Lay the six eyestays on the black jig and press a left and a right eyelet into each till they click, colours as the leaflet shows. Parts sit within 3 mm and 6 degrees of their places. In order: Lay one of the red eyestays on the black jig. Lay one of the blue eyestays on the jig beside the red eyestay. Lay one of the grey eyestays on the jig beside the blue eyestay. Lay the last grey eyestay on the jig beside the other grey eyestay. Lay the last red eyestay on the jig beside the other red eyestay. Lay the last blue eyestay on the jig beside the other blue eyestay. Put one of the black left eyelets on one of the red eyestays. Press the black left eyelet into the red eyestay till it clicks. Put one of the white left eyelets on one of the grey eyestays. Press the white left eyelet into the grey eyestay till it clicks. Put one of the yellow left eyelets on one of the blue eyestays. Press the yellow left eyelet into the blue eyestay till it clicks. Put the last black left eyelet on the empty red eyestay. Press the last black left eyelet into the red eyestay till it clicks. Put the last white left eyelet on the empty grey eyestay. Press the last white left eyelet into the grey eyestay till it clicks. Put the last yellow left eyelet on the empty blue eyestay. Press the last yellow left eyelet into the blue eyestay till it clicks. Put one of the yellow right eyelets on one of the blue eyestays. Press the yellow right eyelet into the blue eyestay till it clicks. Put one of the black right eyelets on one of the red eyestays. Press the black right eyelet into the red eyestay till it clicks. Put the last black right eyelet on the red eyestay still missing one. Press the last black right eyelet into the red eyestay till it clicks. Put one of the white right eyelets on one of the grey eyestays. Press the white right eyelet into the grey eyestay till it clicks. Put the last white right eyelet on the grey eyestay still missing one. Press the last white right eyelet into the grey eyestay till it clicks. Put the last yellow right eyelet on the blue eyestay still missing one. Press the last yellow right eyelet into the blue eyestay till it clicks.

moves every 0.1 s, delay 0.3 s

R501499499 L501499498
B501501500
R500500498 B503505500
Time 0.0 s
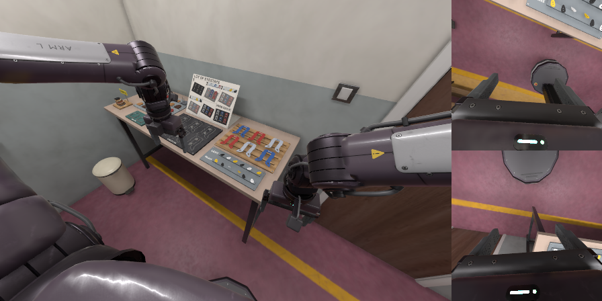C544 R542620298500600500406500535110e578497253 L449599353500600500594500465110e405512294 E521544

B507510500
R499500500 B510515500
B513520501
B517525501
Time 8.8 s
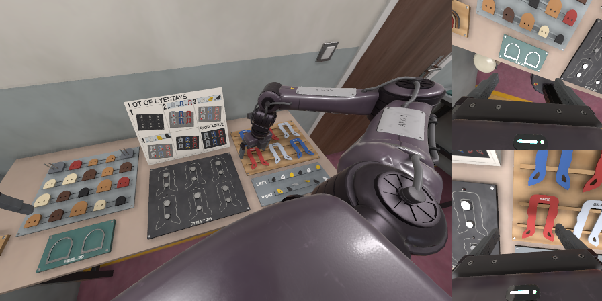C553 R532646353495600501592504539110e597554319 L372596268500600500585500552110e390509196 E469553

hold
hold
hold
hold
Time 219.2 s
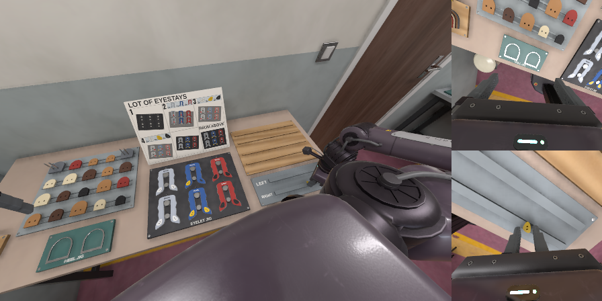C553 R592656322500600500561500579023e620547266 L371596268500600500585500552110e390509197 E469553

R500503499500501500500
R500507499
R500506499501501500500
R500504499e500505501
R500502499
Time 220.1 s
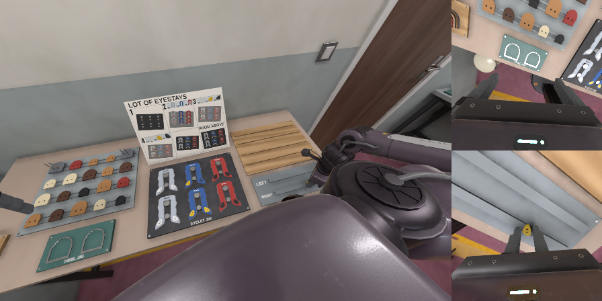C553 R592660322500600500562500578023e620548267 L371596268500600500585500552110e390509197 E469553

R500499499500500500496
hold
R500499499500500500497
hold
R500500499500500500497
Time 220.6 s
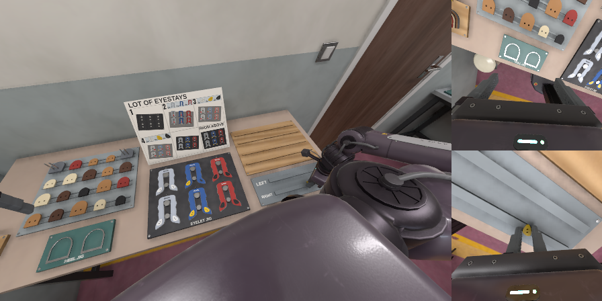C553 R592660322500600500562500578019e620548267 L371596268500600500585500552110e390509197 E469553

hold
hold
R500499499500500500496
R500499499500500500509
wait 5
R499492499500500500490
R497484499
R486481499
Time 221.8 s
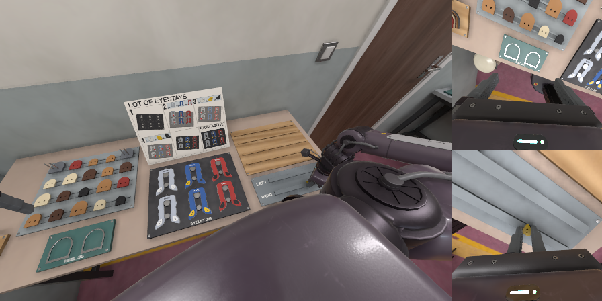C553 R592660322500600500562500579016e620548267 L371596268500600500585500552110e390509197 E469553

R473482500500499500500
R461486501e500508517
R452492501500499500500
R448497501500498500500
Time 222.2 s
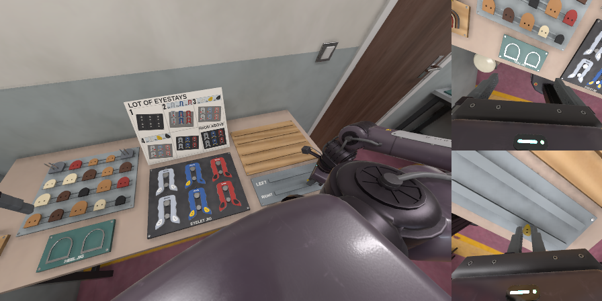C553 R589654322500600500562500578015e620547266 L371596268500600500585500552110e390509197 E469553

R448499501
R448499501500499500500
R447499500500498501500
R447499501
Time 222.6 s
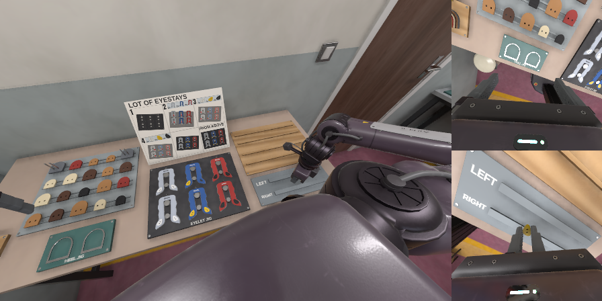C553 R569651323500600500560500580015e619551278 L371596268500600500585500552110e390509197 E469553

R447499500500499500500
R447499501500499500500
R448500501500498500500
R448500501e453507545
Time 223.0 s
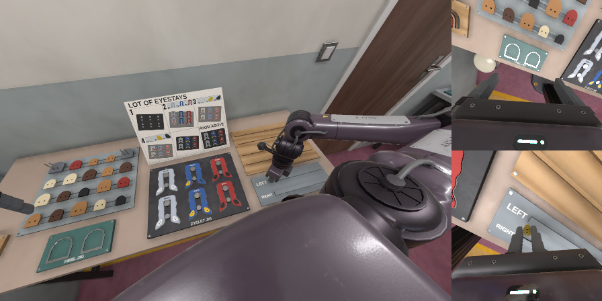C553 R546650323500600500558500581015e611555301 L371596268500600500585500552110e390509197 E469553

R447499500e448501541
R448498501501499501500e444497534
R448499501500498500500e442489530
R448499501500498500500e440488524
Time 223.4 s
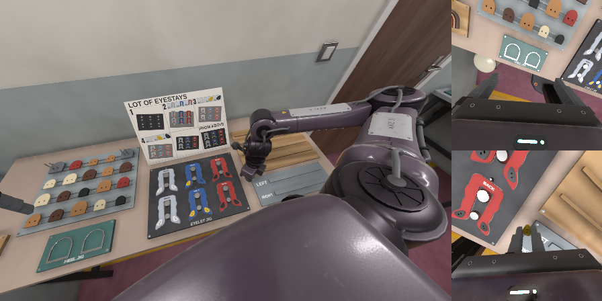C553 R522651324500600500557500582015e592559323 L371596268500600500585500552110e390509196 E469553

R448499501e441489517
R449502500500498501500e444494510
R451504501
R460508501
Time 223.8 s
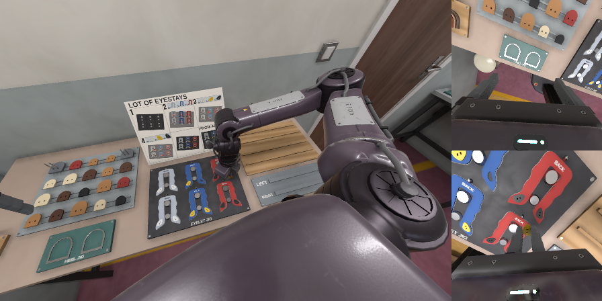C553 R499650325501600500555500584015e566556336 L372596268500600500585500552110e391509196 E469553

R470511500500499501500
R482513500501498501500
R493512500
R499507500
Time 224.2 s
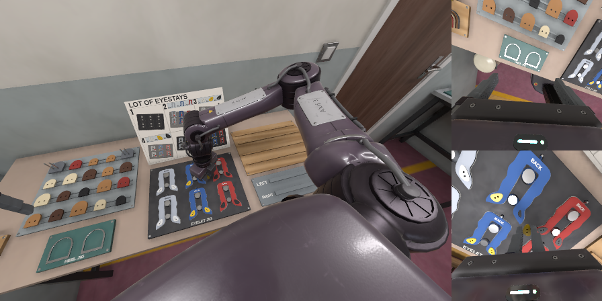C553 R478653325501600500554500584015e544555339 L372597268500600500585500552110e391509196 E469553

hold
hold
hold
hold
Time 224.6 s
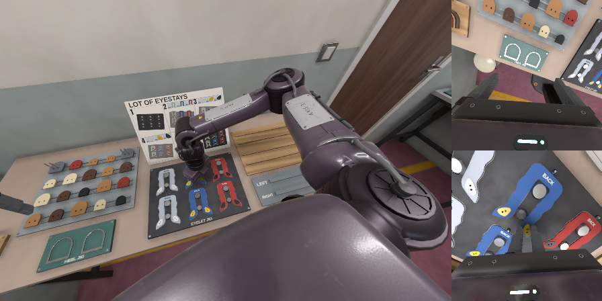C553 R472658325500600500552500585015e538558339 L372596267500600500585500552110e391509196 E469553

hold
R503499500
hold
hold
hold
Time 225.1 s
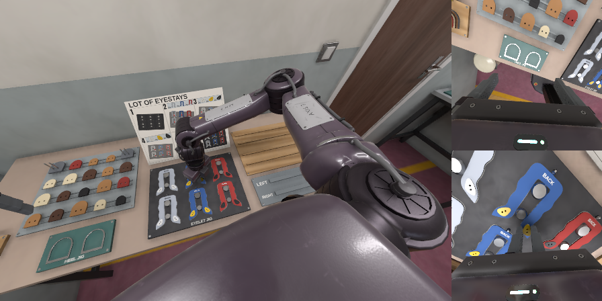C553 R472658325500600500552500585015e538558339 L372596268500600500585500552110e391509196 E469553

R501502500
R501505500
R501505500
R501503500
R501503500
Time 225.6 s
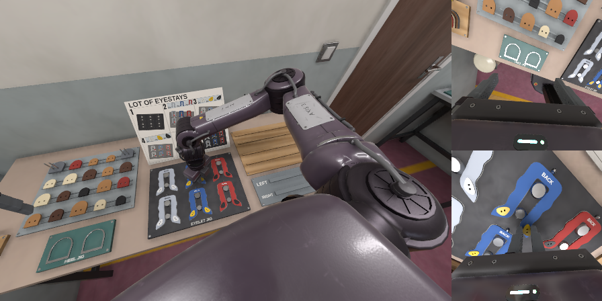C553 R473658326500600500552500585015e539559339 L372596268500600500585500552110e391509196 E469553

R501503499
hold
hold
R501501499499500500510
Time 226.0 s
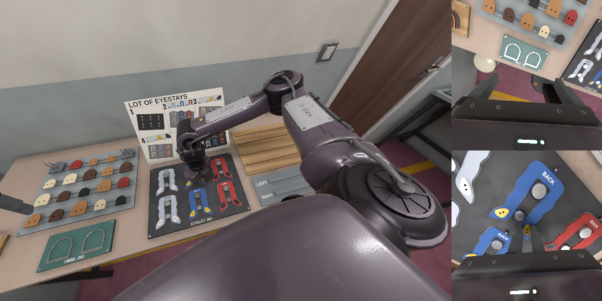C553 R473660326500600500552500585015e538560339 L372596267500600500585500552110e391509196 E469553

R501501499499500500506
hold
hold
hold
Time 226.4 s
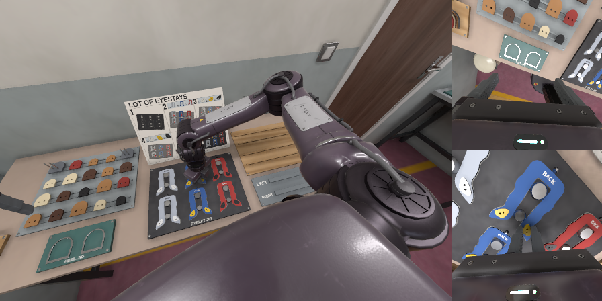C553 R472660326500600500552500585015e538560339 L372596268500600500585500552110e391509196 E469553

hold
R502498500
R502495500
R501493500500500500479
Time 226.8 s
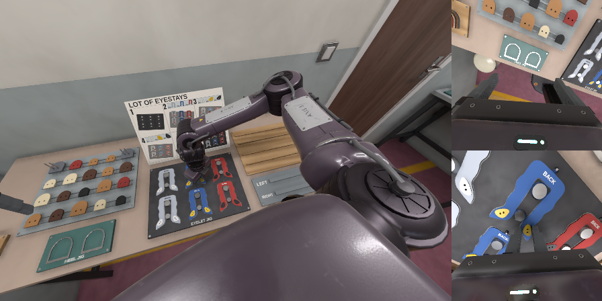C553 R472660326500600500552500585021e538560339 L372596268500600500585500552110e391509196 E469553

hold
R501498499
hold
R501501499
